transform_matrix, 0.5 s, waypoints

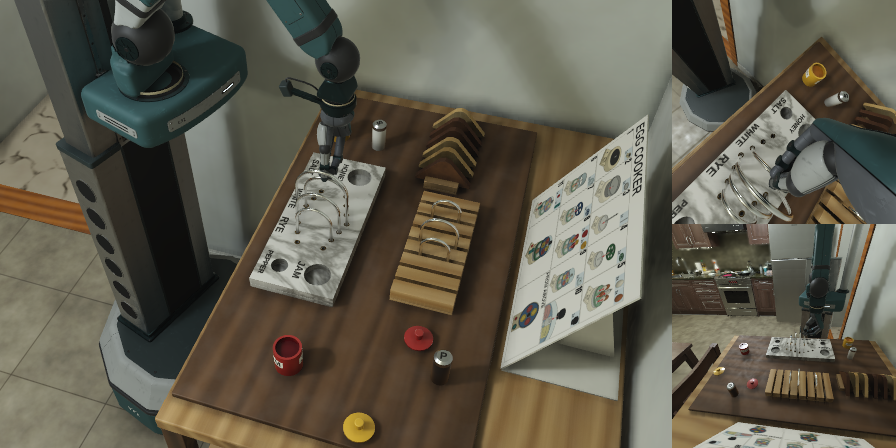R 441 54 131, 20 -57 -80, -25 76 -60, 0, tips 12 34 125, 20 40 120, 5 42 120. Base. Camera 1046 -739 1066, -40 55 -73, 81 59 0
matrix: -0.948 -0.247 0.198 0.441 -0.317 0.758 -0.570 0.054 -0.009 -0.603 -0.797 0.131; gripper: 0.000; thumb: 0.012 0.034 0.125; index: 0.020 0.040 0.120; middle: 0.005 0.042 0.120
base: 0.000 0.000 0.000

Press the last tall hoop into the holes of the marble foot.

matrix: -0.948 -0.254 0.190 0.449 -0.317 0.757 -0.571 0.052 0.001 -0.602 -0.799 0.145; thumb: 0.016 0.046 0.123; index: 0.021 0.046 0.124; middle: 0.004 0.049 0.125
base: 0.000 0.000 -0.001
